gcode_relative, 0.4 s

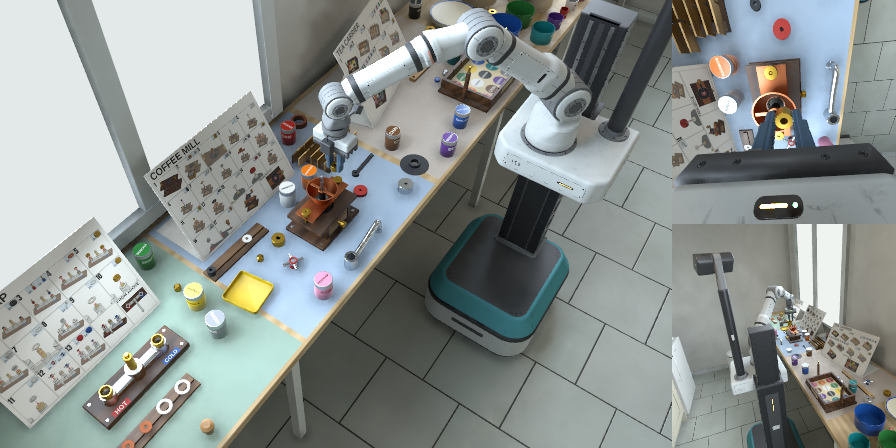R 588 -407 228, 0 -1 -100, -1 100 -1, 22. Base. Camera 1510 266 1410, -50 -37 -78, -59 81 0

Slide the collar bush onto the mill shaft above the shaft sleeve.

G91 G1 X12.9 Y-19.5 Z1.2 A0.0 B0.0 C0.0 S16.8
